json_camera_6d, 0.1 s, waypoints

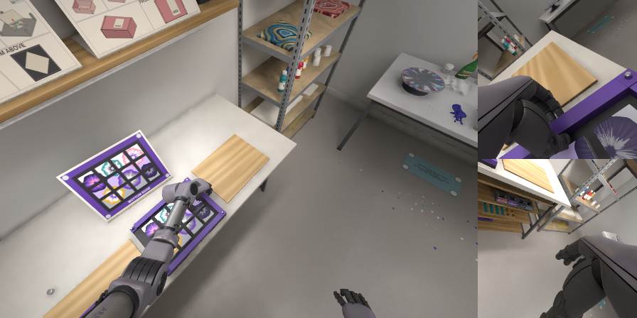R 323 483 611, 16 55 82, 3 -83 56, 96, tips 15 -12 123, 26 105 124, 5 106 125, -16 106 122, -40 102 103. L -166 179 973, 1 53 85, -68 62 -39, 25, tips 15 -27 124, 22 -67 125, 5 -67 125, -12 -43 56, -28 -40 52. Base. Camera 956, 0 -53 -85
{"right": {"position": [0.323, 0.483, 0.611], "rotation": [-0.987, 0.066, 0.146, 0.027, -0.830, 0.557], "gripper": 0.096, "thumb": [0.015, -0.012, 0.123], "index": [0.026, 0.105, 0.124], "middle": [0.005, 0.106, 0.125], "ring": [-0.016, 0.106, 0.122], "little": [-0.040, 0.102, 0.103]}, "left": {"position": [-0.166, 0.179, 0.973], "rotation": [0.735, 0.572, -0.363, -0.678, 0.625, -0.388], "gripper": 0.025, "thumb": [0.015, -0.027, 0.124], "index": [0.022, -0.067, 0.125], "middle": [0.005, -0.067, 0.125], "ring": [-0.012, -0.043, 0.056], "little": [-0.028, -0.040, 0.052]}, "base": [0.000, 0.000, 0.000]}

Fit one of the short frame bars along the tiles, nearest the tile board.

{"right": {"position": [0.323, 0.484, 0.610], "rotation": [-0.988, 0.060, 0.140, 0.029, -0.829, 0.558], "gripper": 0.096, "thumb": [0.015, -0.012, 0.123], "index": [0.026, 0.105, 0.124], "middle": [0.005, 0.106, 0.125], "ring": [-0.016, 0.106, 0.122], "little": [-0.040, 0.102, 0.103]}, "left": {"position": [-0.166, 0.171, 0.942], "rotation": [0.741, 0.570, -0.355, -0.672, 0.627, -0.395], "gripper": 0.035, "thumb": [0.015, -0.019, 0.124], "index": [0.022, -0.070, 0.125], "middle": [0.005, -0.070, 0.125], "ring": [-0.012, -0.042, 0.060], "little": [-0.028, -0.039, 0.055]}, "base": [0.000, 0.000, 0.000]}
